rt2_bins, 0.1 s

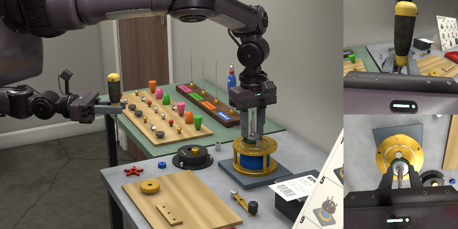R 501 -447 114, 0 0 -100, -90 44 0, 33. L 332 -137 161, 50 -87 0, -87 -50 0, 23. Base. Camera -629 -1207 693, 69 63 -36, 67 -75 -4

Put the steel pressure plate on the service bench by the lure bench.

0 128 128 128 128 128 128 255 128 128 128 128 128 128 255 128 128 128
